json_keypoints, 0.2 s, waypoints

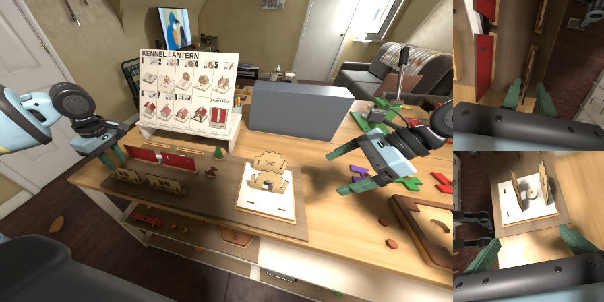R 538 -192 957, 0 57 -82, 100 0 0, 110. L 448 455 908, 0 0 -100, -100 1 0, 28. Base. Head 15 42. Camera 212 22 1264, 72 19 -67, 26 -97 0
{"right": {"points": [537.9, -260.1, 1056.0, 472.7, -192.5, 957.1, 602.7, -191.9, 957.1]}, "left": {"points": [447.9, 454.3, 1027.7, 423.7, 454.8, 907.8, 472.1, 454.5, 907.7]}, "base": [0.0, 0.0, 0.000], "head": [0.262, 0.733]}

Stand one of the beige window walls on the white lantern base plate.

{"right": {"points": [537.9, -260.7, 1055.8, 472.7, -193.1, 956.9, 602.7, -192.6, 956.9]}, "left": {"points": [448.6, 454.5, 997.7, 423.7, 454.5, 877.9, 472.1, 454.8, 877.6]}, "base": [0.0, -0.4, 0.000]}
